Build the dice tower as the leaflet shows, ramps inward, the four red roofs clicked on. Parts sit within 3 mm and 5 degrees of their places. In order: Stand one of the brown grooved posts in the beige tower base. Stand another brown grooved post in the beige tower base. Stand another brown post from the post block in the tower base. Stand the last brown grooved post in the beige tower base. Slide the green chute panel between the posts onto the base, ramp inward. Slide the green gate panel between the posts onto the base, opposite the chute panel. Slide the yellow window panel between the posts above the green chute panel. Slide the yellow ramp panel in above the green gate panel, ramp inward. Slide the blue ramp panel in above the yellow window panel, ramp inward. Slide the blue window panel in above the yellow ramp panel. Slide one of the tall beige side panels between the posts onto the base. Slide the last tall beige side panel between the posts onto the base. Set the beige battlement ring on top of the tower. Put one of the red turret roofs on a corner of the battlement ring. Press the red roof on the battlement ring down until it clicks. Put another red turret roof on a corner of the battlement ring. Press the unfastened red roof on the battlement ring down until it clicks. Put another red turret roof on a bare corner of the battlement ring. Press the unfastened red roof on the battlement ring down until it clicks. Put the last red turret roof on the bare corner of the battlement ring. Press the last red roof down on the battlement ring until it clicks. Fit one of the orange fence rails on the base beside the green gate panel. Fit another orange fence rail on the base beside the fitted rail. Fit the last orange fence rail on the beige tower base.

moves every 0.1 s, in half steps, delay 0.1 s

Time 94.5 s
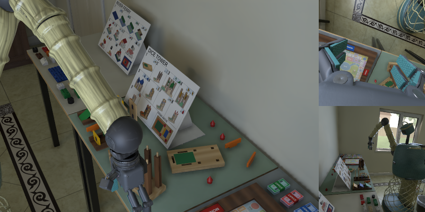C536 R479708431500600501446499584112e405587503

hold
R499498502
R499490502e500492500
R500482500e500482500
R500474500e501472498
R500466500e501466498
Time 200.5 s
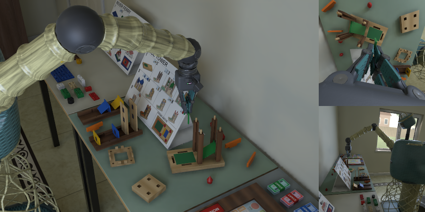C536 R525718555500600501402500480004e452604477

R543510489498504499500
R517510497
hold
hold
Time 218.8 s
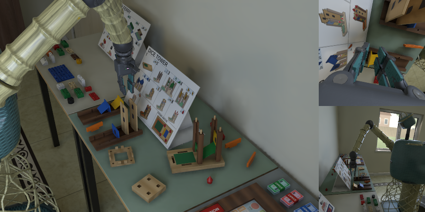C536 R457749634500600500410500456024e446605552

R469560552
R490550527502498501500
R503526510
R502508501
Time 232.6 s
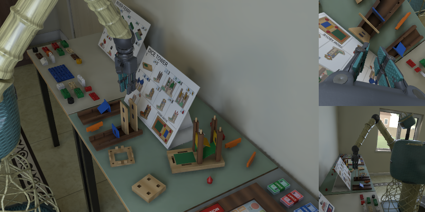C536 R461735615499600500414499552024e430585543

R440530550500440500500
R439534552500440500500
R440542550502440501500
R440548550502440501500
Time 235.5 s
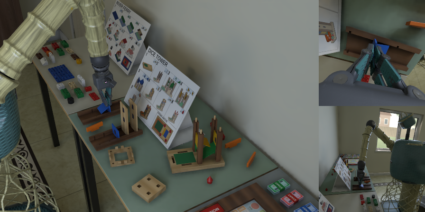C536 R434768637503600502412503453005e434607574

hold
R500482500
R500450500
R498418499e500456443
R500392497e500446426
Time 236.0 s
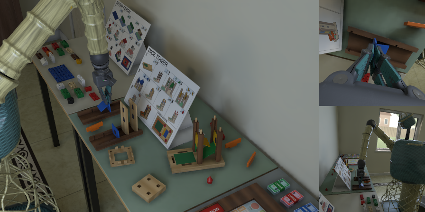C536 R434763637503600502412504453004e434604571

R514386491e504446414
R535394476499504502500e511456404
R557410460499506502500e520470398
R578424445499506502500e527480396
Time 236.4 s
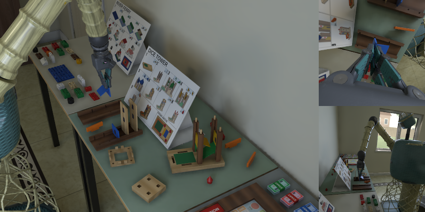C536 R437739634503600502411504454004e434592553

R591436438499506502500e528488399
R595446436499508502500e527496403
R596454434498508499500e524500411
R600460432498508499500
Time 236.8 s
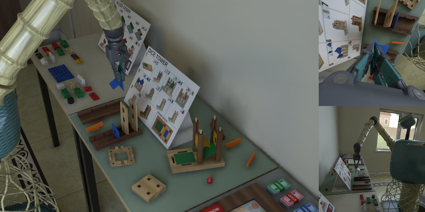C536 R456724621502600502409503459004e440589530

R600466432500508500500
R603470432500508500500
R601472430497508500500
R601474430497508500500e518518439
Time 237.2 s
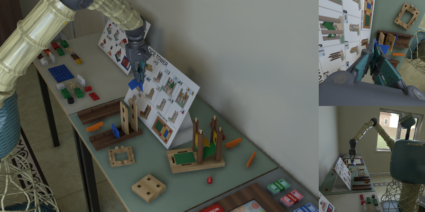C536 R478716606502600502407502464004e445591511

R603478432498508499500e518522441
R605482428498510499500e519524447
R604484430500510500500
R604488430500508500500
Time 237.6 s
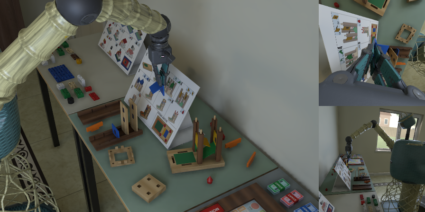C536 R498712593501600501405501469004e449596498

R604492430498508499500
R604494430498508499500
R604498430498508499500e526538475
R604504430498506499500e528544479
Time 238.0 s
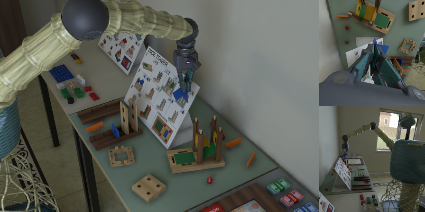C536 R522709577500600501403501476004e454603490

R600516432500506500500e529546487
R592528439500506500500e532548494
R572536453498504499500e527542500
R539542474e519532504
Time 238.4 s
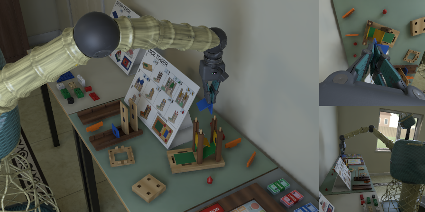C536 R546712559499600501402499481004e461614486

R513534492500502497500e510518503
R502514501
hold
hold
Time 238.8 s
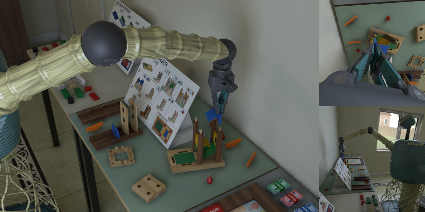C536 R552719555500600501401500483004e463618486

hold
hold
hold
R498498503
hold
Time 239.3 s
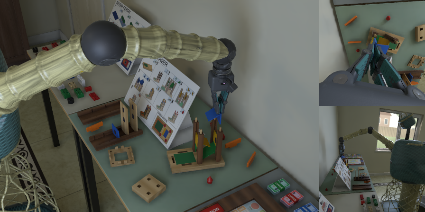C536 R552719556500600501401500483004e463618486

hold
R499498502
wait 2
R499502502
R500506500497500500500
R500506500
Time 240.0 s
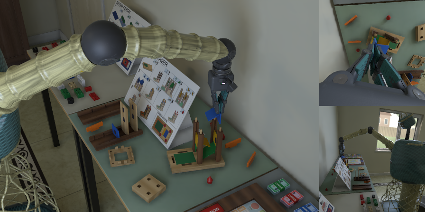C536 R552719556500600501401500483004e463618486

R500506500497498500500
R498506499
R500508500
R500510500
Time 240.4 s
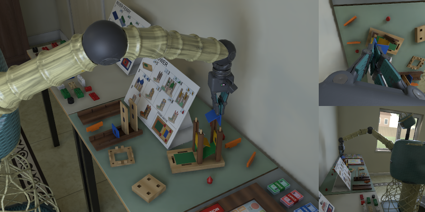C536 R552721556500600499402500482004e464619488

R499510502
R499508502
R500508500
R500510500
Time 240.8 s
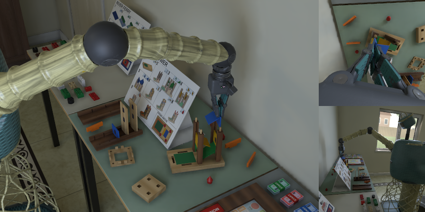C536 R552723556500600499402499482004e465620488

R498510499
R497508500
R499506502
R499508502
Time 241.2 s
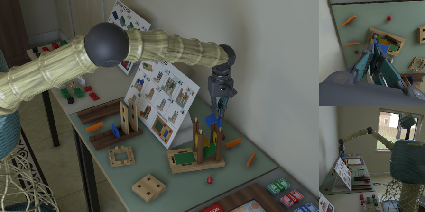C536 R552726556500600499402500482004e465620488

R500508500
R498506499
hold
R499498502
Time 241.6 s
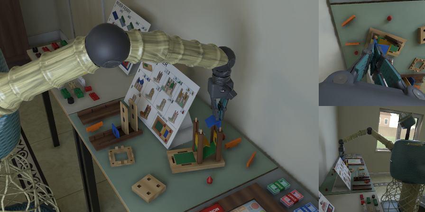C536 R552727556500600499402499482004e465621488

hold
R499502502
R500524500
R500544500
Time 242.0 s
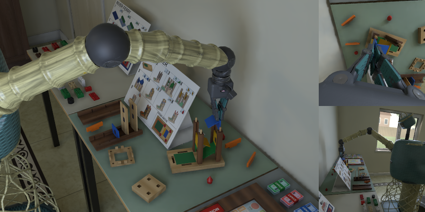C536 R552728556500600499402500482004e465621489

R500550500
R499542502e511522498
R497522500
hold
